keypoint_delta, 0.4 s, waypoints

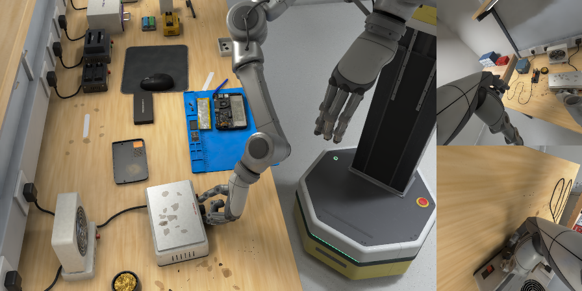R -43 970 684, -84 52 17, 16 53 -83, 20, tips 15 26 134, 17 75 136, 7 49 70, -11 45 63. L 214 567 611, 0 100 0, 61 0 79, 104, tips 9 10 133, 25 -112 135, 6 -113 135, -11 -113 131. Camera 1001, -1 73 68, 100 1 0

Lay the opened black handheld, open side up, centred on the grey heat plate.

R502498501500498502501502495t500498500i499501500m500498508r500499507 L500500500
